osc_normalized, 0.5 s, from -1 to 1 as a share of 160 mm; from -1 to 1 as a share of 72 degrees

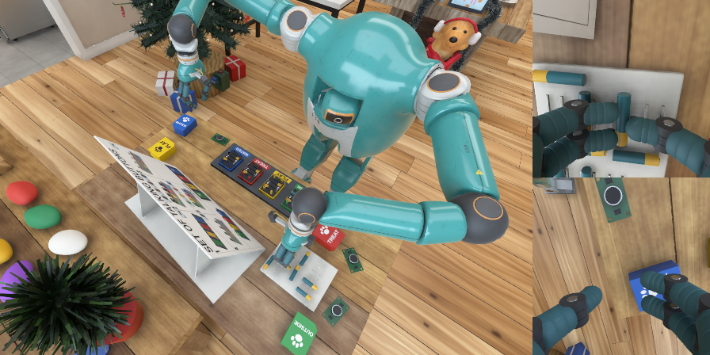R 390 -381 132, 0 1 -100, 100 -1 0, 32, tips 0 -25 145, 12 24 147, -12 25 147. L 527 185 23, 10 1 -99, -99 -13 -10, 5, tips 0 12 129, 12 -10 131, -12 -10 131. Base. Camera 757 289 711, -43 -39 -82, -70 71 4

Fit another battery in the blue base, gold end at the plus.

[0.000, 0.000, 0.000, 0.000, 0.000, 0.000, 0.49, 0.000, 0.000, 0.000, 0.000, 0.000, 0.000, 0.000, 0.000, 0.000, -0.235, -0.733, 0.309, 0.016, -0.008, 0.000, 1.00, 0.000, 0.000, 0.000, 0.000, 0.000, 0.000, 0.000, 0.000, 0.000, 0.000, 0.000, 0.000]
